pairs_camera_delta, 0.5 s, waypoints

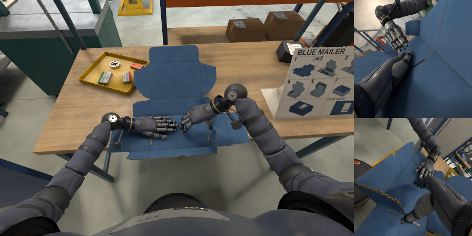R 86 47 660, -3 55 84, -99 6 -8, 96, tips 15 -12 123, 21 106 124, 4 107 125, -12 107 121, -28 105 102. L -87 84 732, 40 46 79, -91 30 29, 30, tips 56 -103 74, 27 -144 97, 4 -153 102, -18 -145 97, -40 -123 85. Base. Head -5 57. Camera 1429, 0 -54 -84

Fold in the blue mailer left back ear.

R: position x=-1 y=+14 z=+21 rotation rx=+0.1 ry=-0.2 rz=-0.1 thumb thumb_x=+0 thumb_y=+0 thumb_z=+1 index index_x=+0 index_y=+0 index_z=+0 middle middle_x=+0 middle_y=+0 middle_z=+0 ring ring_x=-1 ring_y=+1 ring_z=+0 little little_x=+0 little_y=-1 little_z=+0 | L: position x=-22 y=-13 z=-46 rotation rx=-1.0 ry=-5.6 rz=+0.4 grip=-7 thumb thumb_x=+0 thumb_y=+0 thumb_z=+0 index index_x=+0 index_y=+1 index_z=+1 middle middle_x=+4 middle_y=+11 middle_z=+10 ring ring_x=+0 ring_y=+1 ring_z=+1 little little_x=+0 little_y=+0 little_z=-1 | base forward=+0 left=+0 turn_left=+0.0
